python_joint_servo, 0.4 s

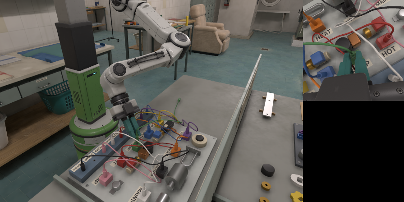R joints 3 62 100 103 -21 -87 -91, 661 -406 75, 60 -22 -77, -35 -94 -1, 11. Torso joints 562. Base. Camera 1001 -837 535, -45 73 -50, 85 52 -1
arm.servo_j([0.058, 1.086, 1.751, 1.797, -0.365, -1.527, -1.587])
arm.gripper.move(0.011)
torso.move(0.562)
base.move(0.000, 0.000, 0.000)

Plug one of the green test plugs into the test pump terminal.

arm.servo_j([0.058, 1.061, 1.766, 1.770, -0.338, -1.503, -1.589])
arm.gripper.move(0.000)
